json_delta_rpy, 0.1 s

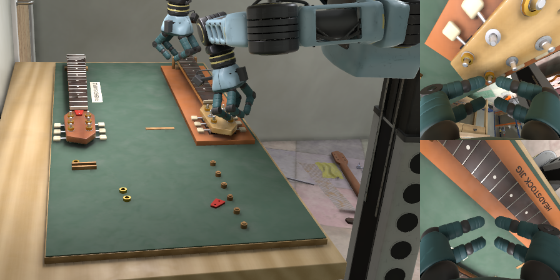R 474 -266 102, 0 0 -100, -78 63 0, 13, tips 19 -15 109, 19 15 109, -19 14 109, -19 -14 109. L 340 59 60, -31 21 -93, -56 -83 0, 13, tips 19 15 109, 19 -14 109, -19 -14 108, -19 14 109. Base. Camera 580 1346 574, -12 -91 -40, -99 10 7

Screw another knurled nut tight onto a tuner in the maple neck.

{"left": {"position": {"x": -0.2, "y": -5.2, "z": 0.7}, "rotation": {"roll": 0.1, "pitch": -0.1, "yaw": 12.2}}}
